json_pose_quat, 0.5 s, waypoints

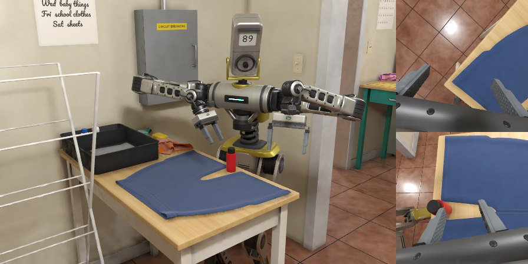R 312 -4 157, 12 57 -81, 98 -20 0, 57. L 425 330 202, 26 2 -97, 8 -100 0, 110. Base. Camera 1662 676 631, -84 -47 -28, -49 87 -1
{"right": {"position": [0.312, -0.004, 0.157], "rotation": [0.191, -0.738, -0.602, -0.237], "gripper": 0.057}, "left": {"position": [0.425, 0.330, 0.202], "rotation": [0.006, -0.990, -0.042, -0.131], "gripper": 0.110}, "base": [0.000, 0.000, 0.000]}

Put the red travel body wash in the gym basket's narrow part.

{"right": {"position": [0.252, 0.028, 0.144], "rotation": [0.218, -0.665, -0.680, -0.218]}}
